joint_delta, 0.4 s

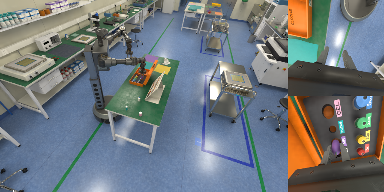R joints 87 -3 -116 58 -67 11 91, 598 -54 72, 0 0 -100, -88 47 0, 26. L joints 112 44 -119 126 -70 4 -129, 430 300 202, 1 0 -100, -88 47 0, 44. Torso joints 787. Base. Camera 287 -1807 1377, 15 71 -69, 99 -15 5

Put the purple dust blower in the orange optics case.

R485495494484510495493496
